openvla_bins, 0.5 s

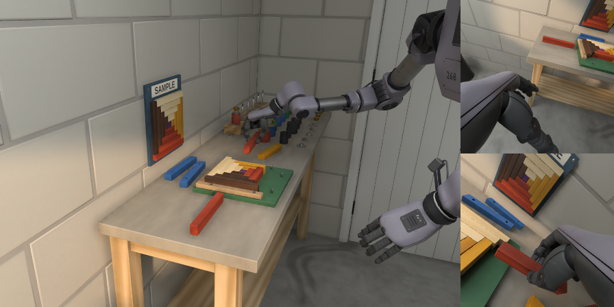R 83 -54 1397, -17 89 41, -92 -29 25, 17, tips 15 29 124, 22 61 126, 5 61 125, -12 42 57, -28 39 51. L 353 174 846, 13 47 87, 96 -29 1, 96, tips 15 12 123, 26 -105 124, 5 -106 125, -16 -106 122, -40 -102 103. Base. Camera 1387, 2 -93 -36

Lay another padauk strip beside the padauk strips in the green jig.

150 164 35 141 115 165 6 128 128 128 128 128 128 128 128 128 128 128 128 128 128 128 128 128 128 128 128 128 255 128 128 128 128 128 128 128 128 128 128 128 128 128 128 128 128 128 128
